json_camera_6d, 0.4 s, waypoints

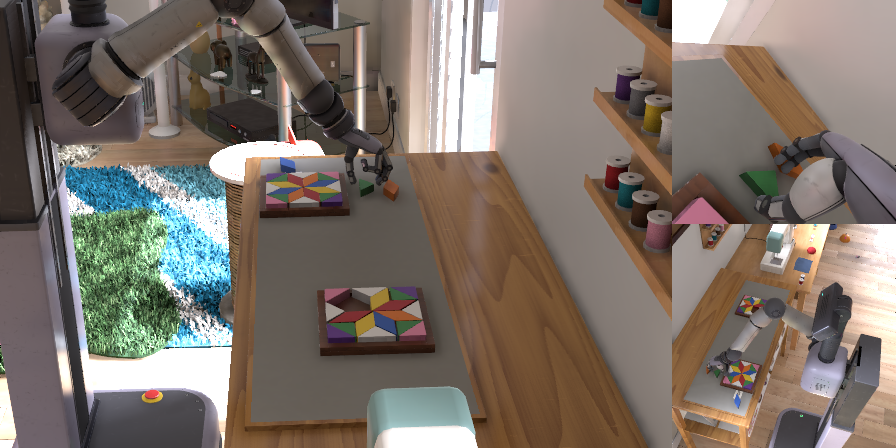R 59 -89 2004, 1 90 44, 100 -2 3, 36, tips 13 15 105, 20 64 105, 5 64 105, -8 34 55. Base. Camera 839, -1 -90 -44
{"arm": {"position": [0.059, -0.089, 2.004], "rotation": [-0.032, -0.441, 0.897, 0.999, -0.019, 0.026], "gripper": 0.036, "thumb": [0.013, 0.015, 0.105], "index": [0.020, 0.064, 0.105], "middle": [0.005, 0.064, 0.105], "ring": [-0.008, 0.034, 0.055]}, "base": [0.000, 0.000, 0.000]}

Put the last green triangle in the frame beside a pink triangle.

{"arm": {"position": [0.059, -0.079, 2.010], "rotation": [-0.032, -0.441, 0.897, 0.999, -0.020, 0.026], "gripper": 0.036, "thumb": [0.013, 0.015, 0.105], "index": [0.020, 0.064, 0.105], "middle": [0.005, 0.064, 0.105], "ring": [-0.008, 0.034, 0.055]}, "base": [0.000, 0.000, 0.000]}
